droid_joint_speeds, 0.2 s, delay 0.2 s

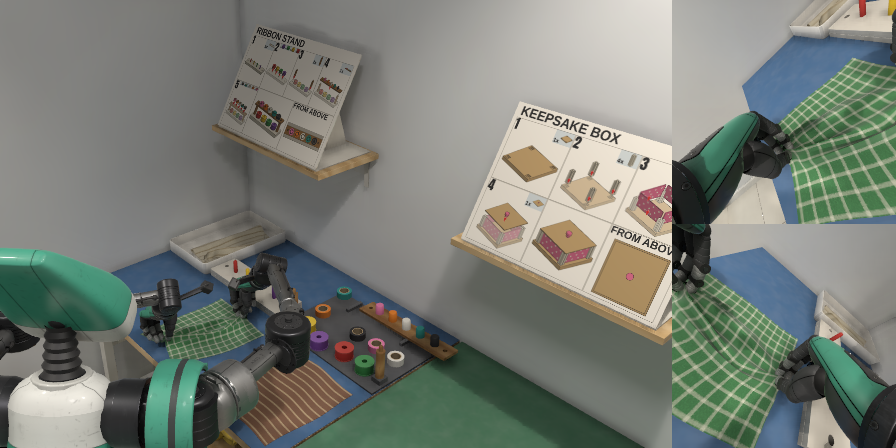R joints 103 36 -86 53 108 -55 -34, 735 -214 23, -1 4 -100, 72 70 3, 0, tips 16 42 123, 20 54 126, 4 53 124, -13 49 122, -27 50 110. L joints 102 5 -88 77 47 -99 105, 620 -41 28, 4 -1 -100, -82 -57 -2, 0, tips 15 -45 122, 23 -57 125, 3 -55 125, -13 -50 122, -28 -53 109. Torso joints 113. Base. Camera -888 -489 1165, 88 1 -47, 2 -100 1

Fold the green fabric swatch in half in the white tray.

[0.01, -0.01, 0.01, -0.01, 0.00, -0.01, 0.00, 1.00, 0.000, 0.006, -0.003, 0.000, 0.000, 0.000, 0.000, 0.000, 0.000, 0.000, 0.000, 0.000, -0.001, -0.006, 0.000, 0.00, 0.00, 0.00, 0.00, 0.00, 0.00, 0.00, 1.00, 0.000, 0.000, 0.000, 0.000, 0.000, 0.000, 0.000, 0.000, 0.000, 0.000, 0.000, 0.000, 0.000, 0.000, 0.000, 0.000, 0.000, 0.000, 0.00]
